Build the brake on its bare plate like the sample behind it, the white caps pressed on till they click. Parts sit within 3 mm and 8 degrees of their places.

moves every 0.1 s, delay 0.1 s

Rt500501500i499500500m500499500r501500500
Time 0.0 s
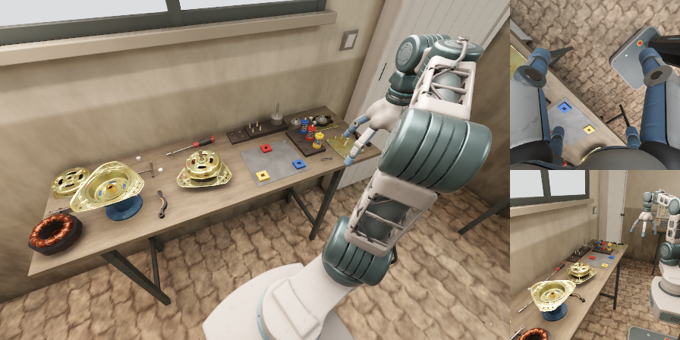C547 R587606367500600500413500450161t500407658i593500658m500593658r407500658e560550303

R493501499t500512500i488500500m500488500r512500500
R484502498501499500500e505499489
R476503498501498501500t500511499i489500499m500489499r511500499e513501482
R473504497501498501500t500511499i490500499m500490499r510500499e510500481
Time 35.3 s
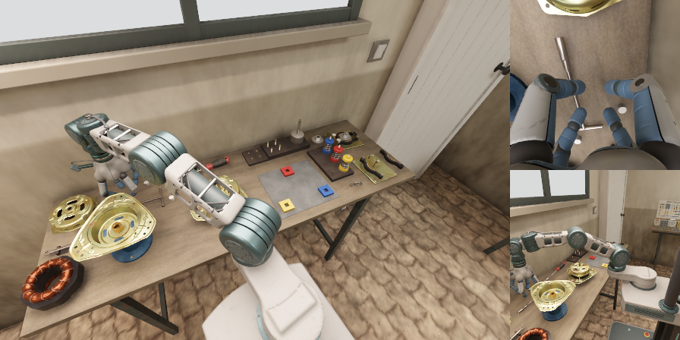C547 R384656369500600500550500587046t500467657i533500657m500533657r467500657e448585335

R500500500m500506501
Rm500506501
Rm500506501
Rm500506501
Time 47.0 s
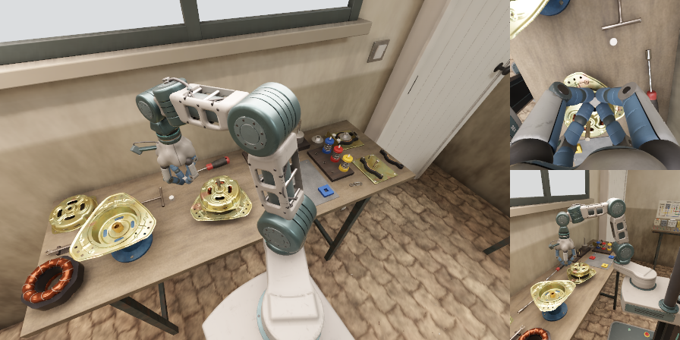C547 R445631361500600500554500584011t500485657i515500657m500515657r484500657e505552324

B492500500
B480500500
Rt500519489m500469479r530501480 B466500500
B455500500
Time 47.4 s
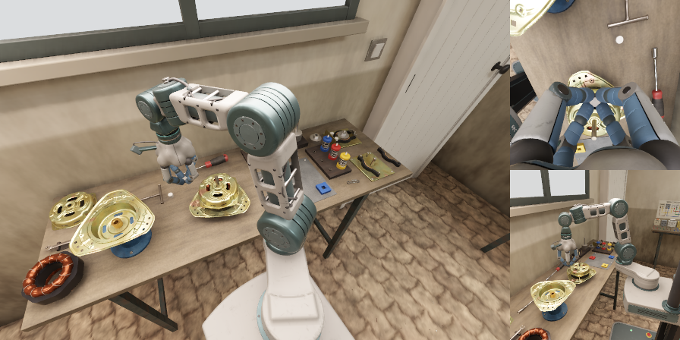C547 R445631360500600500554500584011t500485657i515500657m500515657r484500657e504552325

B447500499
B443500499
B442500499
B446500499
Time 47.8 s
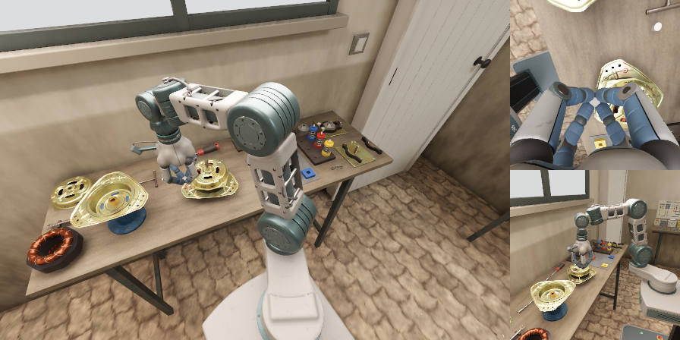C547 R445631361500600500554500584011t500485657i515500657m500515657r484500657e505552324

B453500499
B463500500
B475500500
B489500499
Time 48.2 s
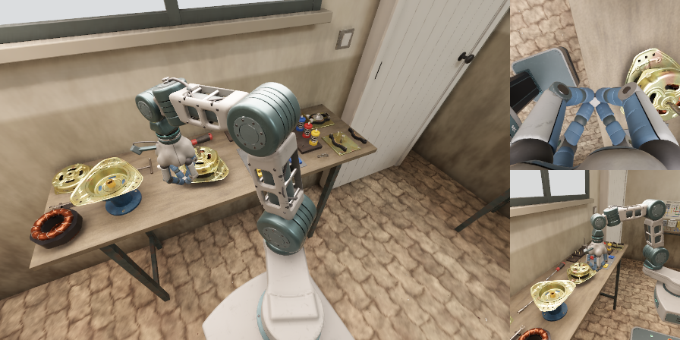C547 R445630361500600500554500584011t500485657i515500657m500515657r484500657e504552325

B499500494
B501500482
R501500501 B500500467
B500500453
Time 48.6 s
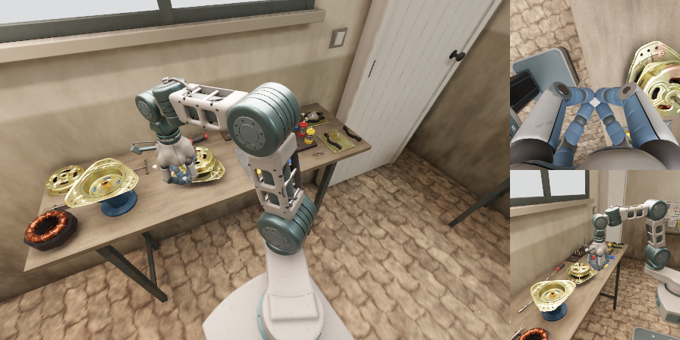C547 R445631361500600500554500584011t500485657i515500657m500515657r484500657e505552323

B501500443
B500500436
R501500500 B500500431
B500500429
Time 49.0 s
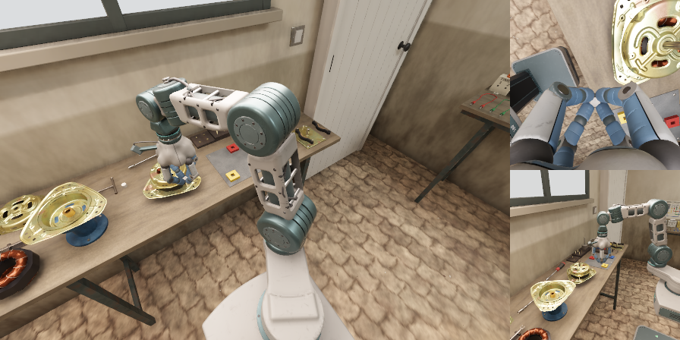C547 R445631361500600500554500584011t500485657i515500657m500515657r484500657e504552323

B500500429
B500500432
B500500439
B500500448
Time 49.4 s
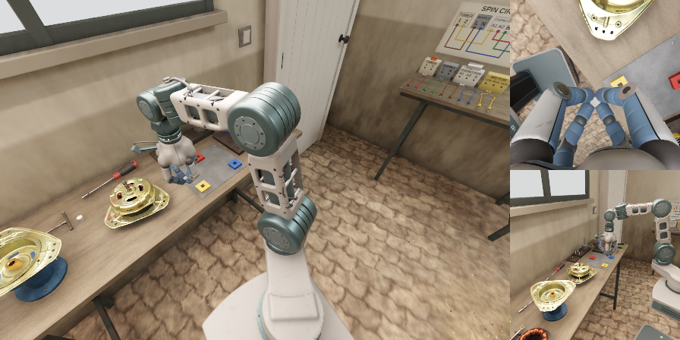C547 R445631361500600500554500584011t500485657i515500657m500515657r484500657e504552323

B500500460
B500500472
R499500499 B500500487
R498500499 B504500497
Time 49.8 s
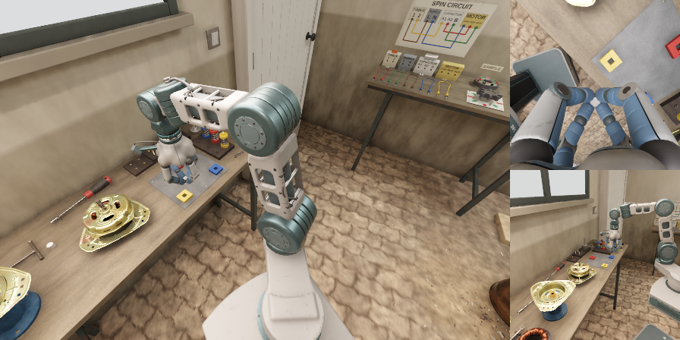C547 R445631361500600500554500584011t500485657i515500657m500515657r484500657e505552323

B514500501
B527500501
Rt500518489i470501479m500469478r530501480 B539500501
B549500501
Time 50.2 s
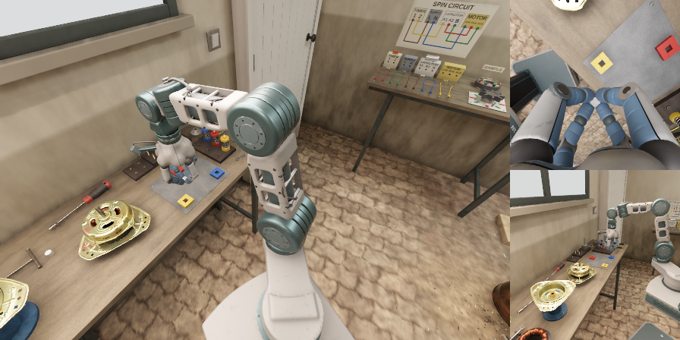C547 R445631361500600500554500584011t500485657i515500657m500515657r484500657e506552322

B556500500
B559500500
B560500500
B557500500
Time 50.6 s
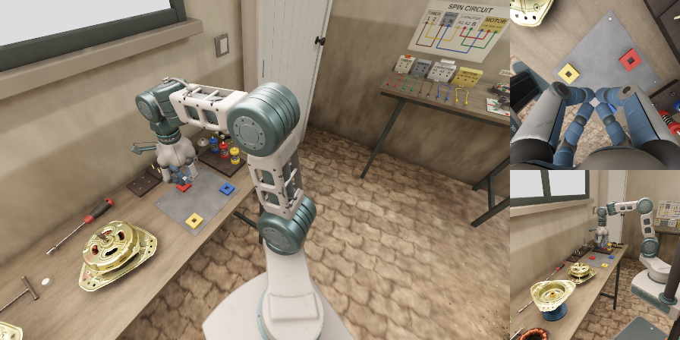C547 R445631361500600500554500584011t500485656i515500657m500515657r484500657e507552321

B551500500
B542500500
B531500500
B517500500
